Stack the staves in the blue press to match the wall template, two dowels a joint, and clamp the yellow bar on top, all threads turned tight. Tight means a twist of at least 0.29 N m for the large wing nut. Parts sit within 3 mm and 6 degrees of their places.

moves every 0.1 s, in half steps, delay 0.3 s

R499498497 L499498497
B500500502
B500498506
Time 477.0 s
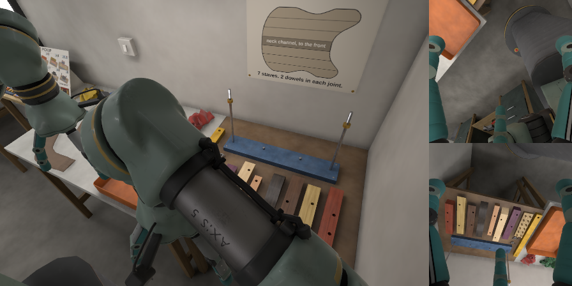C545 R480593291500600500428500569142t500418647i571541647m429541647e522560241 L423585337500600500572500431142t500582647i571459647m429459647e365551368

B500496513
B501495520
B501493526
B501491532
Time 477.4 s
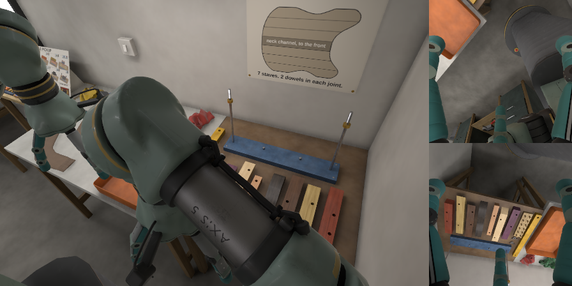C545 R480593292500600500427500568142t500418647i571541647m429541647e522560242 L422585337500600500573500432142t500582647i571459647m429459647e365551368

B501490538
B502489544
B502487550
B502486555
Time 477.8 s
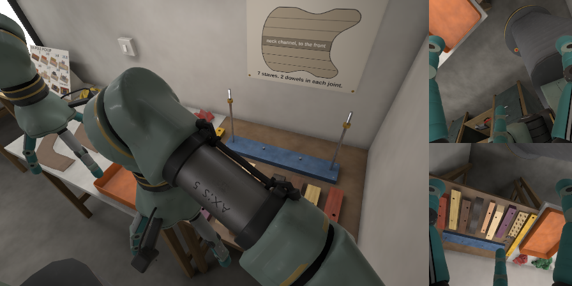C545 R479593297500600500421500562142t500418647i571541647m429541647e524560249 L417585337500600500579500438142t500582647i571459647m429459647e358551363

R499498497 B502484560
B502483564
B503482569
B503481572
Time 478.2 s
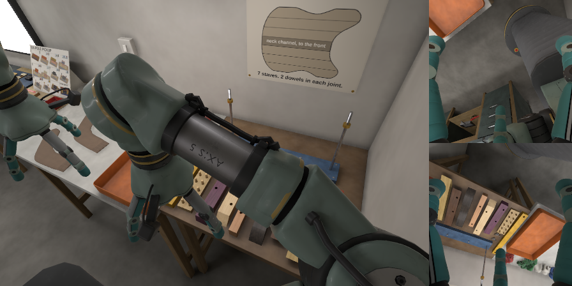C545 R474593306500600500413500549142t500418647i571541647m429541647e527560265 L408585336500600500587500451142t500582647i571459647m429459647e346551353

B503480576
B503480579
B504479581
B504478583
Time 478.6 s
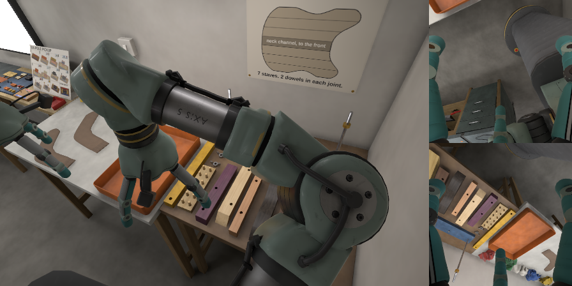C545 R467593316500600500405500530142t500418647i571541647m429541647e526560287 L395585332500600500595500470142t500582647i571459647m429459647e331551337

B504478585
B504478586
B504477586
B503477586
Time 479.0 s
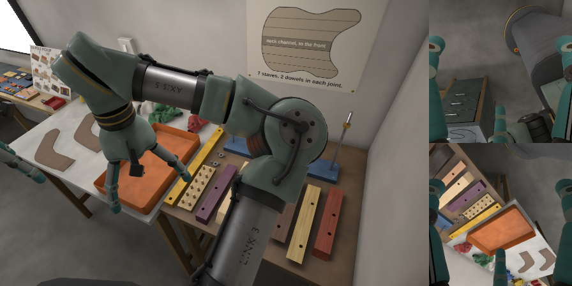C545 R455593326500600500400500506142t500418647i571541647m429541647e520560312 L382585324500600500600500495142t500582647i571459647m429459647e319551314

B503478585
B504479584
B504479583
B504479581
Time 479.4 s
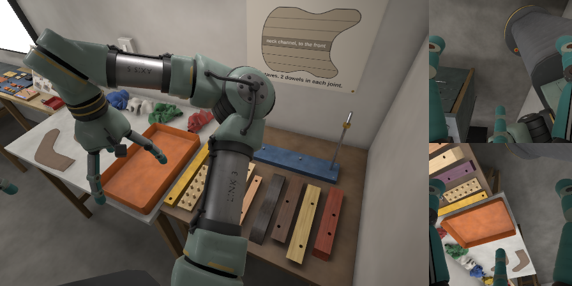C545 R441593333500600499402500480142t500418647i571541647m429541647e508560336 L371585313500600500598500520142t500582647i571459647m429459647e313551286

B503479578
B503480575
B503481572
B503482568
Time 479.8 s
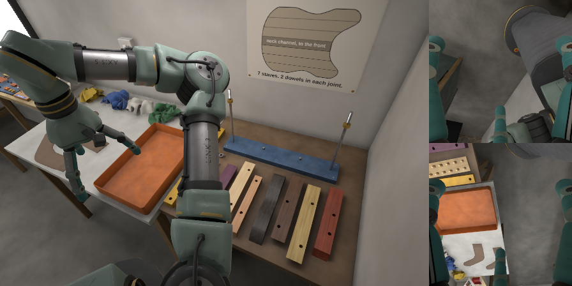C545 R426593337500600499410500457142t500418647i571541647m429541647e489560356 L362585300500600500590500544142t500582647i571459647m429459647e313551259

B502483564
B502485559
B502486554
B502487548
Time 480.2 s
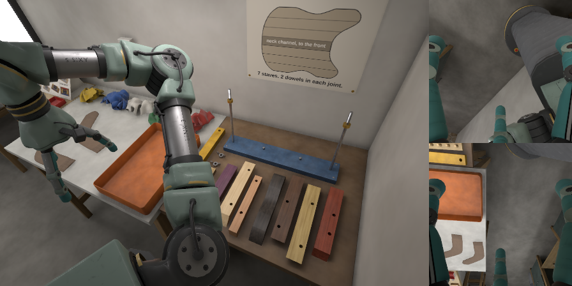C545 R413593337500600500421500439142t500418647i571541647m429541647e470560369 L359585287500600500579500562142t500582647i571459647m429459647e319551237

B502489543
B502490537
B501492531
B500493525
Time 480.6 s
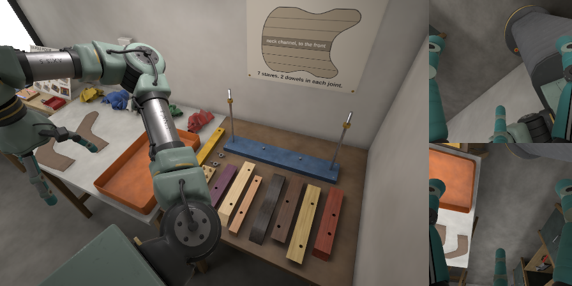C545 R403593335500600500432500427142t500418647i571541647m429541647e454560376 L358585277500600500568500573142t500582647i571459647m429459647e326551220

B500495519
B500497512
B500499505
hold
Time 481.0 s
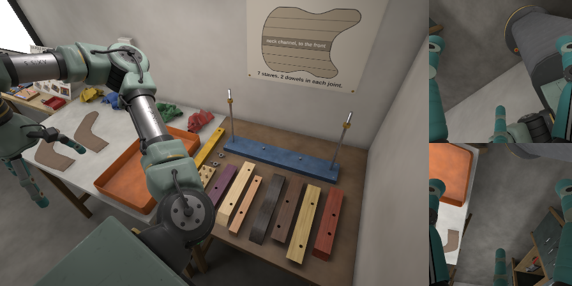C545 R398593333500600500438500421142t500418647i571541647m429541647e444560379 L358585272500600500561500579142t500582647i571459647m429459647e332551212

L501498498
hold
hold
hold
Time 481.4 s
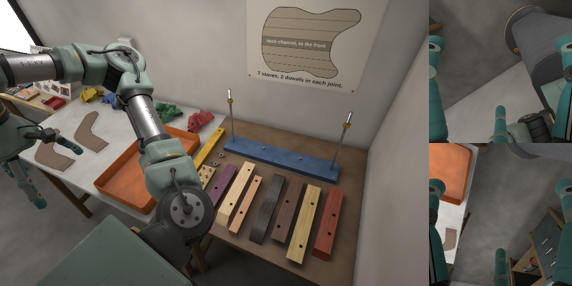C545 R397593332500600500440500420142t500418647i571541647m429541647e442560379 L358585271500600500560500580142t500582647i571459647m429459647e334551210

R503490499e500494500 L503490499e499494502
R503476499e500480500 L503476499e499480502
R503458499e500462500 L503458499e501462503
R504444498e499448497 L504444498e501450503
R504440498e499444497 L504440498e501446503
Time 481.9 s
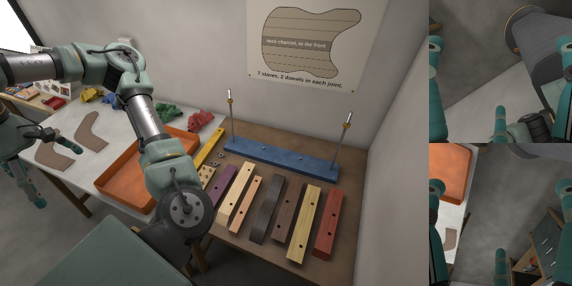C545 R397592333500600500439500420142t500418647i571541647m429541647e442560379 L358584271500600500560500580142t500582647i571459647m429459647e334550210

R503440499e499446497 L503440499e501446503
R501446498e498450499 L503446499e501450503
R501452498e497454501 L502452501e498454503
R503456499e499456502 L503454499e498456503
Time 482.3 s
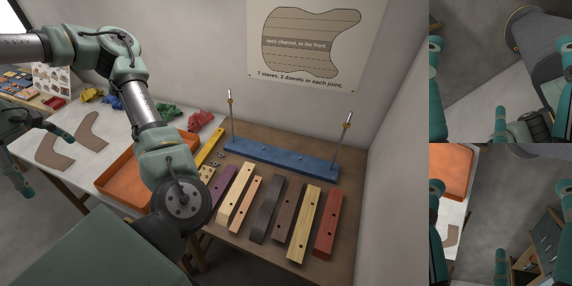C545 R397582332500600500439500420142t500418647i571541647m429541647e442551379 L358574270500600500560500580142t500582647i571459647m429459647e334542210

R503462499e498462503 L503460499e495460504
R503474499e497474505 L503474499e493472503
hold
hold
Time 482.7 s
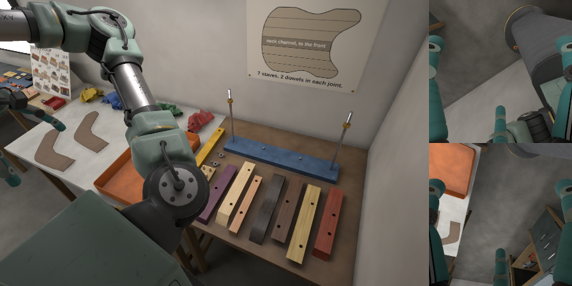C545 R397573333500600500439500420142t500418647i571541647m429541647e442541379 L358565271500600500560500580142t500582647i571459647m429459647e334532210

hold
hold
hold
hold
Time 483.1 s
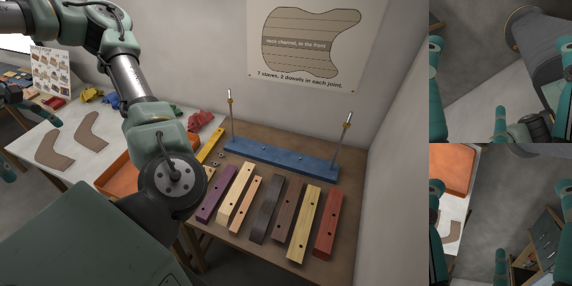C545 R397571333500600500440500420142t500418647i571541647m429541647e442538379 L358563271500600500560500580142t500582647i571459647m429459647e333529210

R504494498
R503486499500498507500
R503470499500492514500
R503448502499486525500
R508424503500482535500
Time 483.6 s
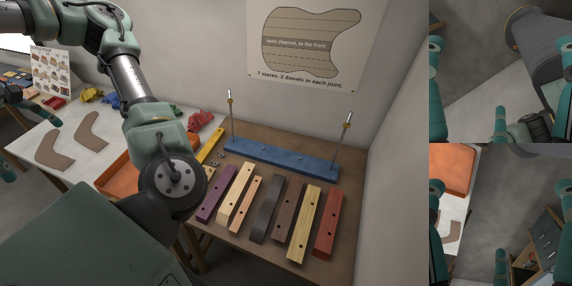C545 R397570332500600500440500420142t500418647i571541647m429541647e442538379 L358563271500600500560500580142t500582647i571459647m429459647e334529210

R515402502502478546500e550480507
R525380501506472555500e559478508
R538364500509468565500e570478508
R555346499515466571500e583476507
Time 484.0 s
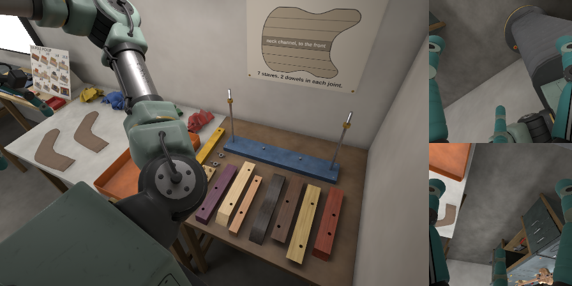C545 R397560333483598498448489415142t500418647i571541647m429541647e447535380 L357563271500600500560500580142t500582647i571459647m429459647e334529210

R576336495521466576500e591478505
R598332490528466583500e597484503
R622332486535468588500e599490503
R645340482540472588500e602498499
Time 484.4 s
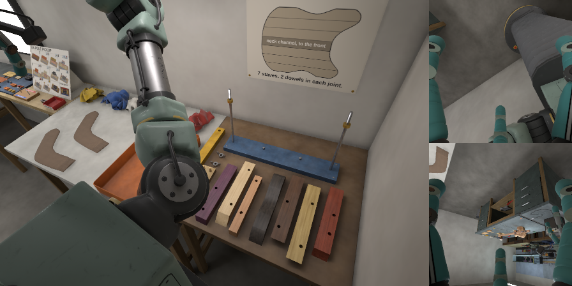C545 R403534333444583497474479406142t500418647i571541647m429541647e460530381 L358563271500600500560500580142t500582647i571459647m429459647e334529210

R666352476544478588500e600504498
R681372471547482588500e596512496
R689394464549488584500e590516495
R690418463548492579500e583522495
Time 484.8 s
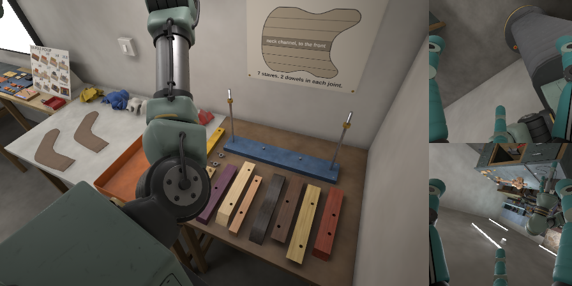C545 R426502331409540496502495400142t500418647i571541647m429541647e479527381 L358563271500600500560500580142t500582647i571459647m429459647e333529210

R684442461544496574500e574526494
R670462462539500566500e564528495
R650480466532502558500e553526495
R625490469527504547500e543522496
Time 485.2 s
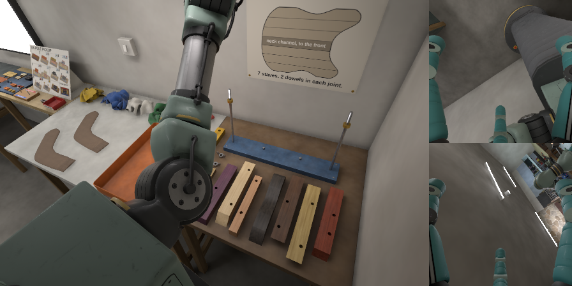C545 R461482325401488493503528404142t500418647i571541647m429541647e497530380 L358563271500600500560500580142t500582647i571459647m429459647e333529210

R597498476522504537500e530518497
R566500480515504526500
R534500486509502512500
R512498491504500505500
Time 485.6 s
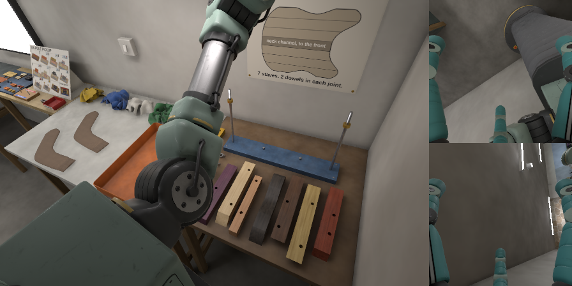C545 R488477320411456489488546412142t500418647i571541647m429541647e509534379 L358563271500600500560500580142t500582647i571459647m429459647e333529210

L500498496
hold
hold
R500498496
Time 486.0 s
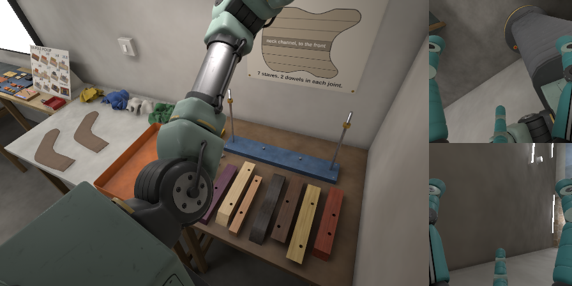C545 R495477318415448488482549415142t500418647i571541647m429541647e512536378 L358563271500600500560500580142t500582647i571459647m429459647e333529210

hold
hold
R500496493
R501496491
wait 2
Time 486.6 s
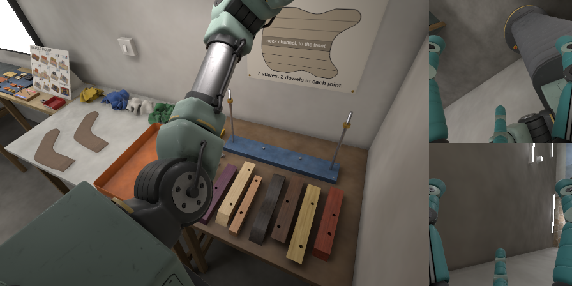C545 R495478318415448488482549415142t500418647i571541647m429541647e511536378 L358563271499600500560500580142t500582647i571459647m429459647e333529210

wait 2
R501500494501500498500
R499504490505498496500
R501512484509496494500
R499520478514494492500
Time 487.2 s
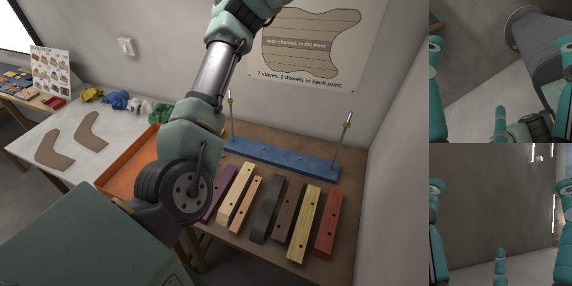C545 R495477317415449488483549415142t500418647i571541647m429541647e512535378 L358563271500600500560500580142t500582647i571459647m429459647e333529210

R501528472519492488500
R501538468524490484500e492500505
R504548463529486483500e492502505
R509558459535484482500e489502507
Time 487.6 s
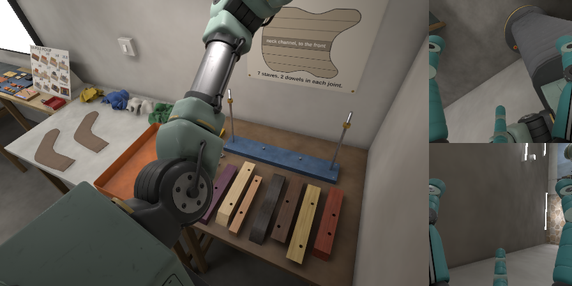C545 R495481315414453482487555418142t500418647i571541647m429541647e511535378 L358563271500600500560500580142t500582647i571459647m429459647e333529210

R513568456540482480500e485500505
R520578456544478478500e484500507
R528588459549476478500e481500507
R536594461553472479500e480498506
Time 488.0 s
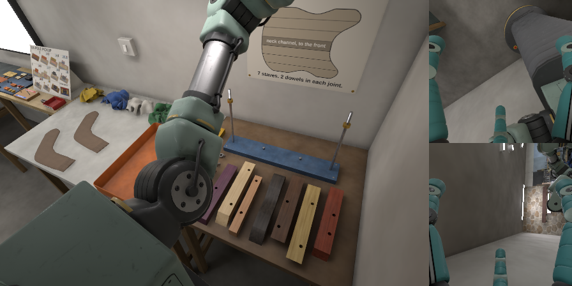C545 R496491308411468467501571430142t500418647i571541647m429541647e510535379 L358563271500600500560500580142t500582647i571459647m429459647e333529210

R546604467558470479500e479498508
R554610477562466480500e479500508
R562618487564464481500e476500509
R569622498565460482500e474498508
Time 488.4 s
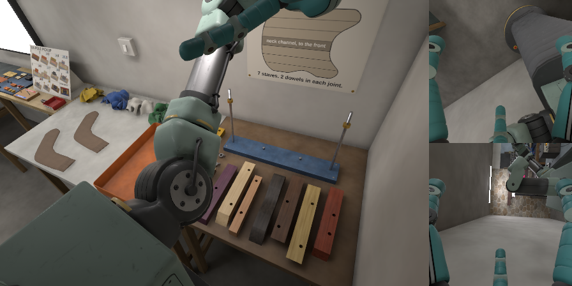C545 R501509300416494446521588458142t500418647i571541647m429541647e507535380 L358563271500600500560500580142t500582647i571459647m429459647e333529210

R577624512566458484500e473500509
R581622529568454486500e473500509
R583622544567454487500e473502509
R584616559567452487500e471500508
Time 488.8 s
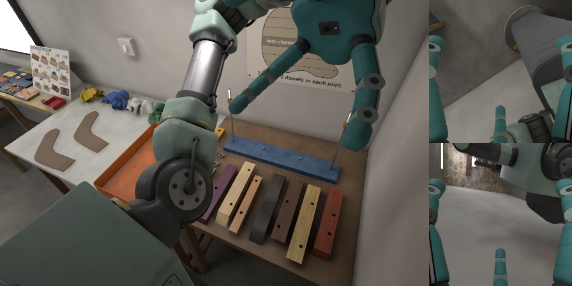C545 R514533299432528432536593503142t500418647i571541647m429541647e503535381 L358563271500600500560500580142t500582647i571459647m429459647e333529210

R582610572566452489500e470502510
R578602583564450488500e471502508
R571594594561450489500e471502508
R566586602558452489500e471502508
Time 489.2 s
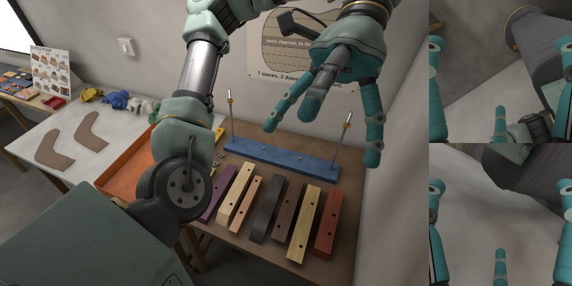C545 R530556309456561434533579551142t500418647i571541647m429541647e499535383 L358563271500600500560500580142t500582647i571459647m429459647e333529210

R557574609555454492500e474502508
R549564608552456492500e475502506
R541554605547460492500e475504506
R534546601546462491500e478504505
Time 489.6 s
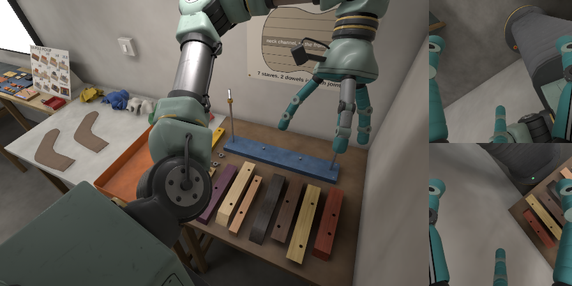C545 R544575328478585452515551585142t500418647i571541647m429541647e495536384 L358563271499600500560500580142t500582647i571459647m429459647e333529210

R527536597540466492500e480504506
R519528587536470492500e481502505
R515520575530474493500e483504504
R510516563526478495500
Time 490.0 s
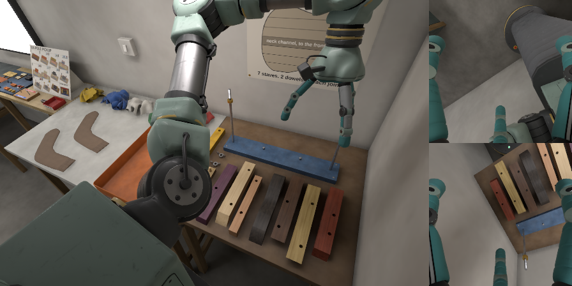C545 R551586349492597476492523597142t500418647i571541647m429541647e491537385 L358563271500600500560500580142t500582647i571459647m429459647e334529210

R508510552521482497500
R506506536515488498500
R502502523511492497500
R502500508
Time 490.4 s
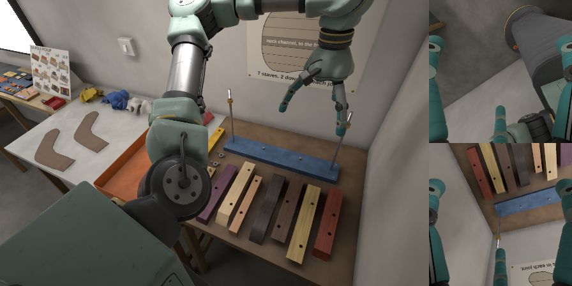C545 R554591364499600494476506597142t500418647i571541647m429541647e489537386 L358563271500600500560500580142t500582647i571459647m429459647e334529210

R502498501
hold
hold
R499502497t500501500i499500500m501500500
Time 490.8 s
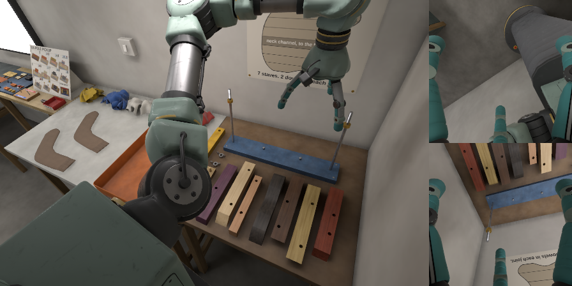C545 R555592369500600500472500596142t500418647i571541647m429541647e488537386 L358563271500600500560500580142t500582647i571459647m429459647e334529210

R500522504t500509500i492496500m508496500
R497546512500498500500t500512500i490494500m510494500
R494576517500492500500t500511500i491494500m509494500
R492596516500486500500t500508499i491495499m509495499
R489608507500480500500t500506500i491495500m509495500
R487610494502474501500t500505500i491495500m509495500
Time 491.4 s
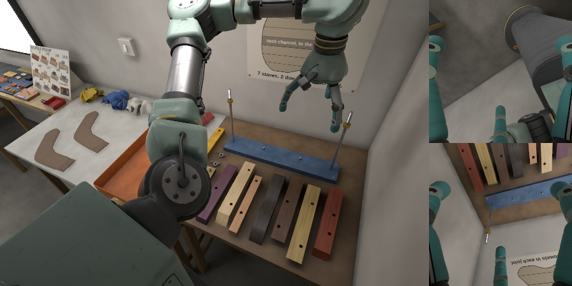C545 R554596370500600500471500596131t500426647i563537647m437537647e487540387 L358563271500600500560500580142t500582647i571459647m429459647e334529210

R486610482502468501500t500506500i490494500m510494500
R484608473500462500500t500507500i490494500m510494500
R483608471501460498500t500508500i490494500m510494500
R483606471501460498500t500508500i490494500m510494500
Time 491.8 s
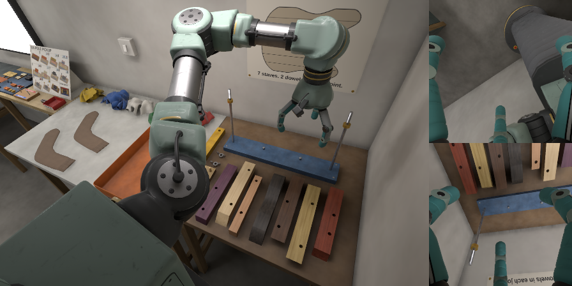C545 R552616373500600500460500592108t500436647i553531647m447531647e486551391 L358563271500600500560500580142t500582647i571459647m429459647e334529210

R483608471500460500500t500508500i496498500m504498500
R484608469500460500500t500508500i496498500m504498500
R484608469500460500500t500509500
R484606469500460500500t500503500i493496499m507496499
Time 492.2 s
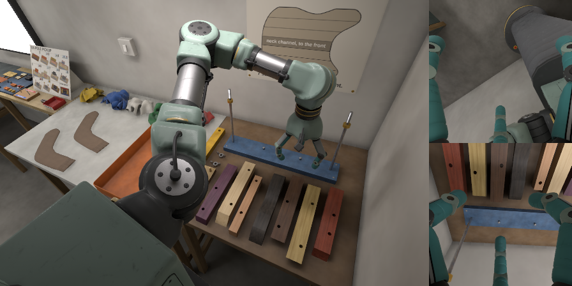C545 R549637368500600500438500579083t500445647i541524647m459524647e488558393 L358563271500600500560500580142t500582647i571459647m429459647e334529210

R485600472500464500500t500514497i480488494m520488494
R485592474500468500500t500503500i497498500m503498500
R491574485501478498500i506503501m494503501
R495556492
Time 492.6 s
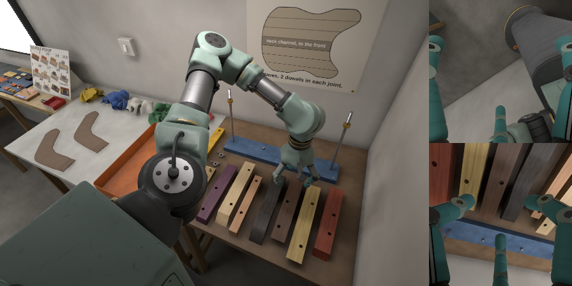C545 R546658363500600500420500560070t500454647i536521647m464521647e494565393 L358563271500600500560500580142t500582647i571459647m429459647e334529210

R499532494
R499512497
hold
hold
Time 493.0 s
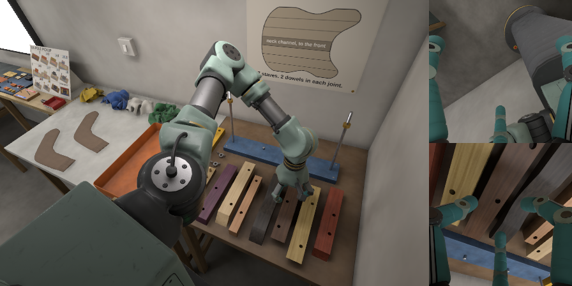C545 R544673360500600500412500547064t500458647i534520646m466520646e500571392 L358563271499600500560500580142t500582647i571459647m429459647e334529210

hold
hold
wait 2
R501496498
hold
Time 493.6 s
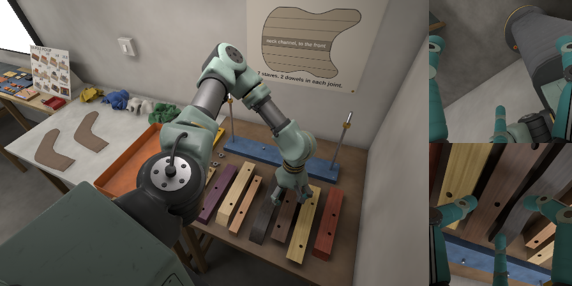C545 R544675360500600500412500547068t500458647i536521646m464521646e501572392 L358563271500600500560500580142t500582647i571459647m429459647e334529210

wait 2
R499522497
R498546499
R499554497
R499548497
R499538497
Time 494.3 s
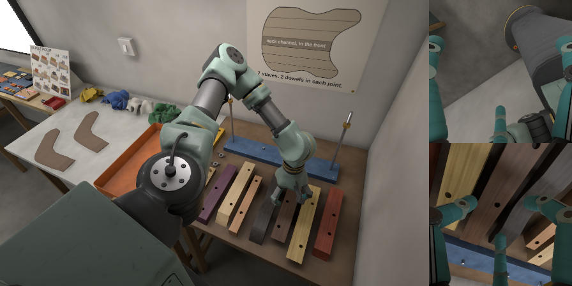C545 R544677360500600500412500547068t500458647i536521646m464521646e501572392 L358563271500600500560500580142t500582647i571459647m429459647e334529210

R498532499
R499518497
hold
hold
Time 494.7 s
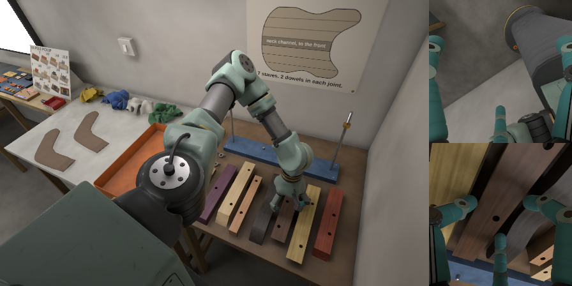C545 R544687360500600500412500547068t500458647i536521646m464521646e507576390 L358563271499600500560500580142t500582647i571459647m429459647e334529210

hold
R501500498t500509500i493496500m507496500
Rt500503500i497498500m503498500
Rt500506498i492496498m508496498
R499498497t500510497i488493496m512493496
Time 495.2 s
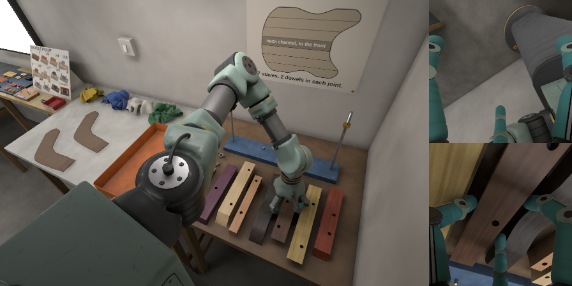C545 R544689360500600500412500547067t500458647i536521646m464521646e508577390 L358563271500600500560500580142t500582647i571459647m429459647e334529210

Rt500513497i486491496m514491496
R499492497t500512497i491492497m509492497
R499468497t500517496i492490497m508490497
R501442503500502500500i494489498m506489498
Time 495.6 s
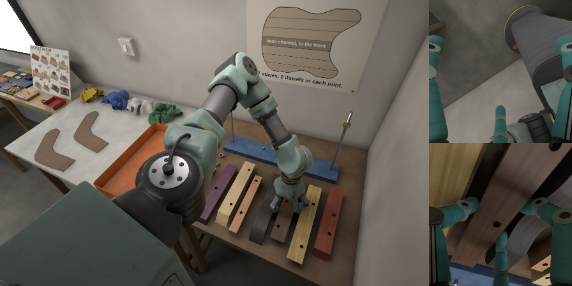C545 R544689360500600500412500547053t500461646i527518645m473518645e509577390 L358563271500600500560500580142t500582647i571459647m429459647e334529210

R504428528500512500500m505489498
R508428559500522500500t500516496i495488497m505488497
R511442592500534500500
R514458610500540500500
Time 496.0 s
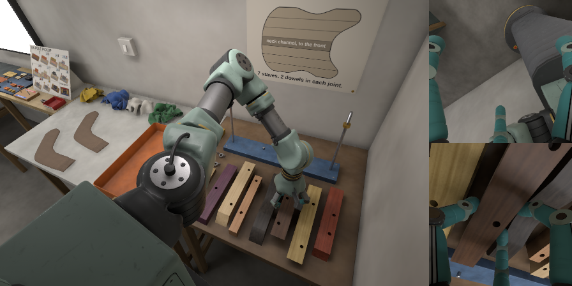C545 R544683361500600500412500548049t500462646i524517645m476517645e505576391 L358563271499600500560500580142t500582647i571459647m429459647e334529210

R513470619500544500500i496488497m504488497
R515474620502544501500
R516472618502544501500i497488497m503488497
R514472614500544500500
